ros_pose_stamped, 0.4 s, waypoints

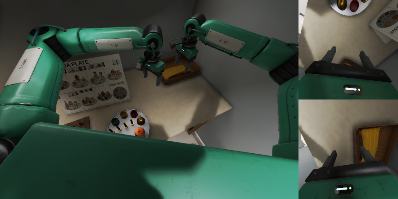R 641 -113 965, 0 0 -100, 80 60 0, 79. L 504 50 968, 0 0 -100, 57 82 0, 79. Base. Head 8 57. Camera 125 10 1361, 53 8 -84, 14 -99 0
right_pose: {position: {x: 0.6413, y: -0.1135, z: 0.9653}, orientation: {x: 0.448, y: 0.894, z: -0.001, w: 0.001}}
right_gripper: {position: 0.0789}
left_pose: {position: {x: 0.5042, y: 0.0495, z: 0.9681}, orientation: {x: -0.301, y: -0.954, z: 0.001, w: 0.001}}
left_gripper: {position: 0.0788}
base: {forward: 0.0000, left: 0.0000, turn_left: 0.000}
head: {pan: 0.139, tilt: 0.996}

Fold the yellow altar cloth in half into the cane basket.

finished: true
